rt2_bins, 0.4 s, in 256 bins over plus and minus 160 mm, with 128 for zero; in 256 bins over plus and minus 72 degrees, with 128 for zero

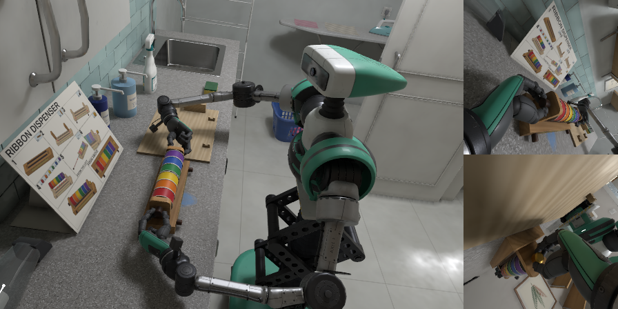R 522 -53 985, -2 100 0, -86 -1 -51, 17, tips 15 30 124, 24 62 126, 6 63 125, -10 42 56, -22 42 51. L 518 260 986, 1 -100 0, -99 -1 11, 15, tips 14 -32 124, 24 -63 126, 6 -61 126, -10 -43 56, -22 -41 51. Base. Camera 370 937 1725, -4 -81 -59, -99 -5 13

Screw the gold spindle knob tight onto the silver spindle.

0 128 128 128 128 128 128 250 129 124 130 128 131 129 128 130 129 128 129 128 128 128 128 128 128 128 128 128 128 254 127 133 130 128 126 129 128 126 129 128 128 128 128 128 128 128 128 128
